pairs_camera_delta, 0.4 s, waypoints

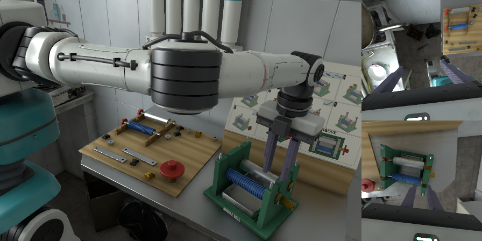R 234 124 634, -3 88 48, 71 36 -61, 33. L -528 -315 919, -2 88 47, 87 25 -42, 128. Base. Camera 578, 2 -88 -47

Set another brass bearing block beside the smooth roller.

R: position x=-60 y=-57 z=+60 rotation rx=+0.4 ry=-19.5 rz=-10.2 grip=+3 | L: position x=-1 y=+0 z=+0 | base forward=+0 left=+0 turn_left=+0.0
